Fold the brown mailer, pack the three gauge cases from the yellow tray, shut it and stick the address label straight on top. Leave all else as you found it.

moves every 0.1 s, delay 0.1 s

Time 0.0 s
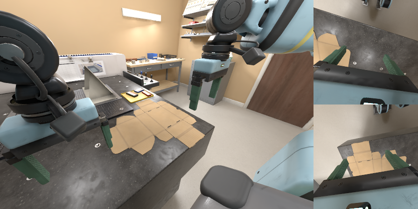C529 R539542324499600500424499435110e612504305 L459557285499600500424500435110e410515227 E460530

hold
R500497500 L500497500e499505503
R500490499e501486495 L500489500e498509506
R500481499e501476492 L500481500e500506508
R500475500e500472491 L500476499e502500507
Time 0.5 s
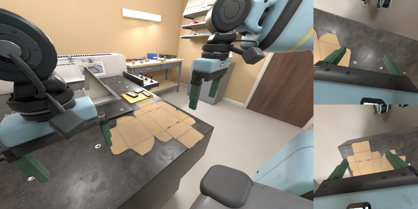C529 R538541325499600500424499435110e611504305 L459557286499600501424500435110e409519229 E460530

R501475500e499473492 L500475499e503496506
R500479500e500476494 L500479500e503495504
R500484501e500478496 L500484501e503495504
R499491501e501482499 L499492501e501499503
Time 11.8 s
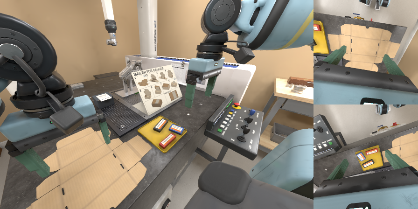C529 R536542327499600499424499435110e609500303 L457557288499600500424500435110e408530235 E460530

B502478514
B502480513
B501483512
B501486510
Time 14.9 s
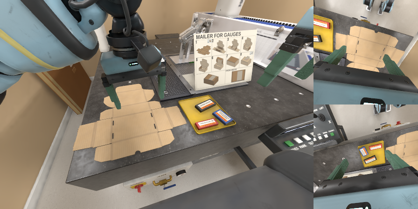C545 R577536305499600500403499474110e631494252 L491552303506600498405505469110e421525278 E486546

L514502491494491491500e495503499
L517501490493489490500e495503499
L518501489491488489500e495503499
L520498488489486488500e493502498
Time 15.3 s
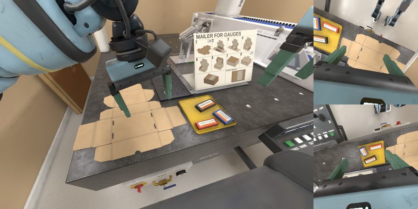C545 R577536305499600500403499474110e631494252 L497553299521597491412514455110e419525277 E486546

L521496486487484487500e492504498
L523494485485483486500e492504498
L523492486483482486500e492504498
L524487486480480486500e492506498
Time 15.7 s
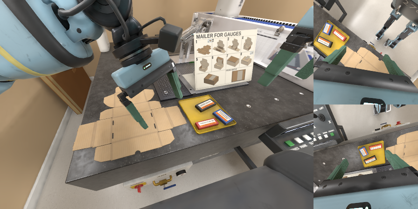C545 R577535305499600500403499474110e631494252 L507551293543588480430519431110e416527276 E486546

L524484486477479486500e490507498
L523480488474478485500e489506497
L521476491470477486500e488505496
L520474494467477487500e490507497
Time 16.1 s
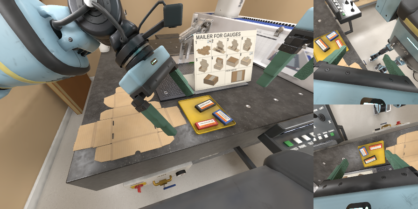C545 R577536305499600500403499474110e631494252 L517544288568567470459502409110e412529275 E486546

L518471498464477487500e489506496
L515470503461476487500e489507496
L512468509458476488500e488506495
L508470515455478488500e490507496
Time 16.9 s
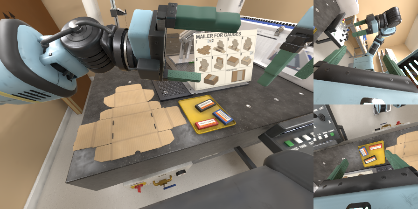C545 R577536305499600500403499474110e631494252 L526519298600501491497408462110e403534271 E486546

L485494544446480486500
L481501546446481485500
L476509546446481484500
L472519546447480483500
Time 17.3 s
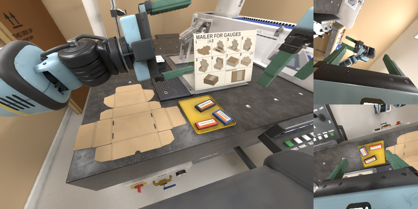C545 R577536305499600500403499474110e631494252 L518517317595485528475411538110e398537269 E486546

L467527545449478483500e490505493
L463534543451477483500
L459538539454476483500
L455543536456474485500e492503494
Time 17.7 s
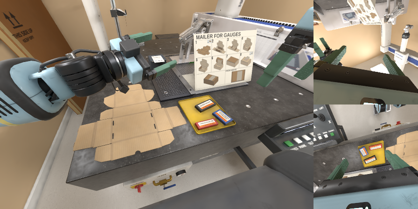C545 R577536305499600500403499474110e631494252 L503530335576498565438468572110e394540266 E486546

L451544531460472487500e492500494
L448543526464472490500
L446543521466472493500
L446539515468474496500e498497498
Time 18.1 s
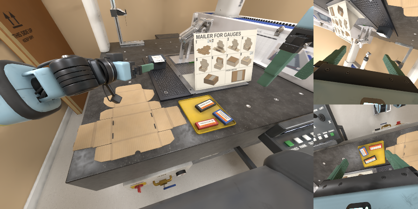C545 R577536305499600500403499474110e631494252 L481548348547530583412519543110e390541263 E486546

L449534508471477499500e499498499
L453529501473481501500e499497499
L458522496475484501500e499496499
L463517492476488501500e500496500
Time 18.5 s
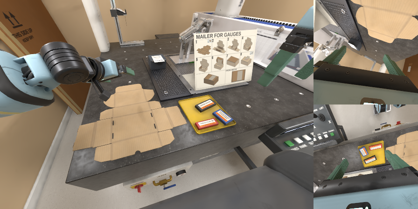C545 R577536305499600500403499474110e631494252 L459563350521564574405530501110e389540262 E486546

L469512489477491501500
L474508486479494501500
L479505484480497500500
L483502483481499499500
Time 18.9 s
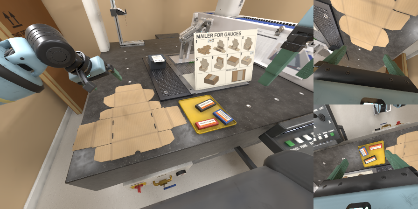C545 R577535305499600500403499474110e631494252 L446567345513585551406526479110e389537261 E486546

L486499483483500498500
L489497484485501497500
L491497484486502497500
L494495485488503497500
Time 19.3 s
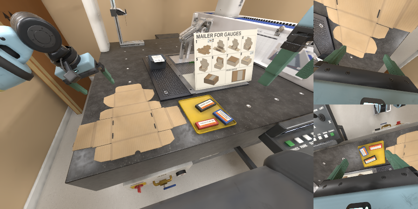C545 R577535305499600500403499474110e631494252 L441567337516594529407524474110e389535261 E486546

L495494487489503496500
L496494488491502497500
L497495490493502497500
L498496492494502497500
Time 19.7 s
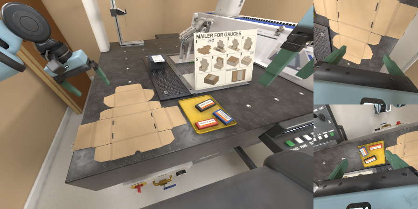C545 R577535305499600500403499474110e631494252 L439564332522597513407525473110e389534261 E486546

L498497494495502498500
L499498496
L499498498
L499499499499500500500
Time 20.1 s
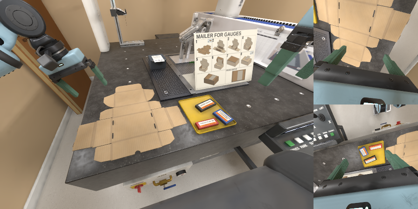C545 R577535305499600500403499474110e631494252 L438563329525597507407526474110e389534261 E486546

L500500500
hold
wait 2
R501500500
R504500501500501501500
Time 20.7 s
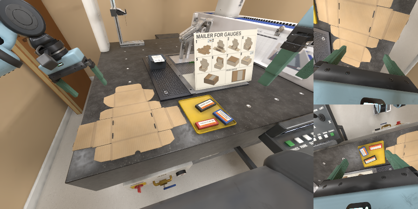C545 R577535305499600500403499474110e631494252 L438563329525597507407526474110e389534261 E486546

R507501501501502502500
R509502502501503503500
R512503502501503504500
R514504503502504505500e512516495
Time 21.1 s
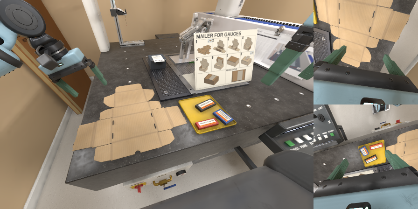C545 R579536305497600501403497477110e634497251 L438563329525597507407526474110e389534261 E486546

R515506504502504505500
R515507504501504506500
R515510505501504507500
R514512506501504507500
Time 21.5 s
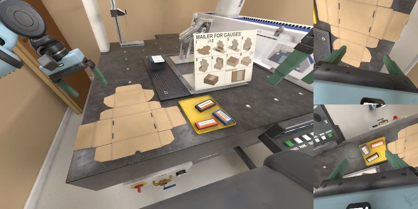C545 R585538307488599503402489482110e640507249 L438563329525597507407526474110e389534262 E486546

R511514507501503507500e511533503
R507515509500503508500
R503517512500502509500
R499519515500501510500e504543517
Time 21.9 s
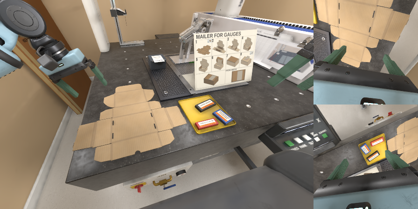C545 R590544310477597505403478487110e645522251 L438563329525597507407526474110e389534261 E486546

R493519519499501510500e500542522
R487518522498500510500e495540527
R480518524497500511500e490537531 Le500503501
R473516527496499511500e484533536
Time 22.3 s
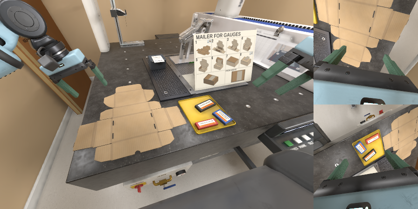C545 R587553318462592504408463489110e645541260 L438564330525597507407526474110e389535262 E486546

R466513529496498510500e479529540
R460511530495497509500e475523540
R456510529495497508500e471516541
R451506527495497506500e467510541
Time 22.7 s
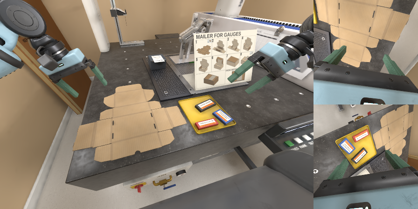C545 R573558330449586496415448489110e636553277 L438563329525597507407525474110e389535262 E486546

R448503524496496503500e464503540
R446501521497495500500e462497538
R445499518497495498500e460493535
R446496514498496497500e459488532
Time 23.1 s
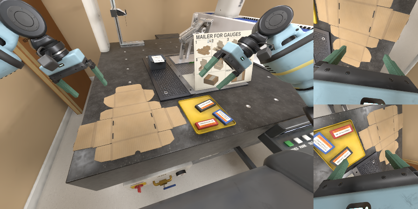C545 R550560340445583487418444488110e620555295 L438563329525597507407525474110e389535262 E486546

R448494511500496495500e460483527
R451493508502496494500e463479522
R455492506503497493500e463477519
R459492504503498492500e464478515
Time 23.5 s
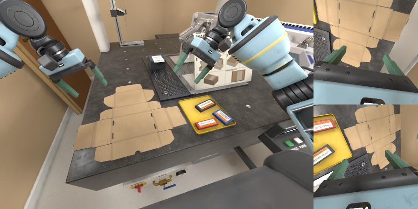C545 R527558345453586482415450482110e602547307 L438563329525597507407525474110e389535262 E486546

R464492503504498492500e467478511
R469492503504498493500e472477507
R473493502504499493500e474479505
R477493501505500493500e476480504
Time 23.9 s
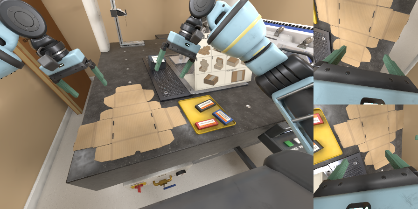C545 R511555346464592485411461477110e587537312 L438564329525597507407526474110e389535262 E486546

R481493501505500494500e480482502
R486494501504500495500e483487501
R490495501503500497500e489490500
R493499500502500498500e493494500
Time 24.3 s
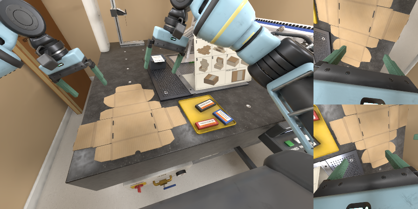C545 R502551347473596491408471475110e578529313 L438563329525597507407526474110e389535262 E486546

R496498500501500499500
hold
hold
hold
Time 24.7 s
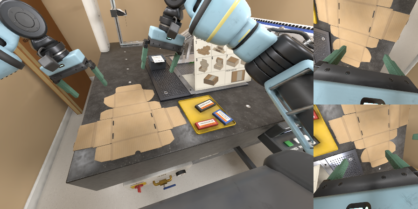C545 R500551347475597493407474474110e576528313 L438564329525597507407526474110e389535262 E486546

R500521500501500496493 L500519500499500504490
R500541500502500493485 L501538500498500508480
R499550500502500492500 L502547500498500510500
R500548500502500493492e500516502 L502545500498500510490
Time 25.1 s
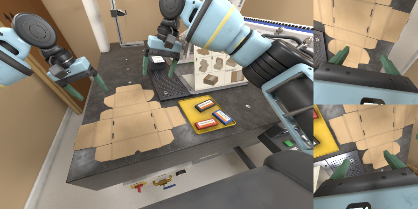C545 R500560347480598494406479474095e575532314 L438572329519598505406520474090e390538263 E486546

R500548499502500493500 L501545499498500508500e505514505
R501546500502500493493 L501541499499500505500e503514503
R500545500502500495500 L500525500e501508501
R499542499501500497500 L500510500e500504500
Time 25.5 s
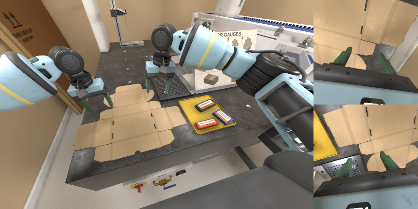C545 R500580346491600497404490473080e575539315 L439590329507600503404508473080e392544264 E486546

R500527499
R500512499
hold
hold
